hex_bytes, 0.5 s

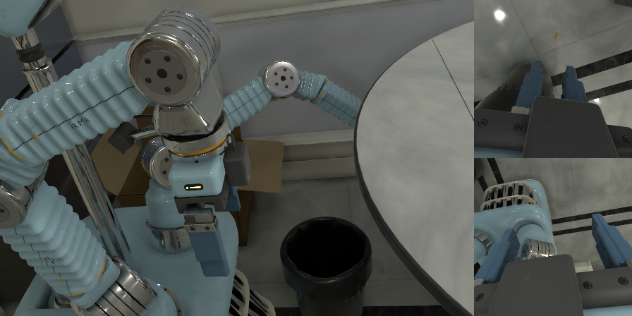R -86 390 414, 0 100 0, -12 0 -99, 94. L 269 974 1119, 2 100 4, 77 1 -63, 28. Camera 1283, -10 57 82, 98 17 0

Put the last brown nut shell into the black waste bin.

8008008008008008000007888D4C207E979B7B1B2F
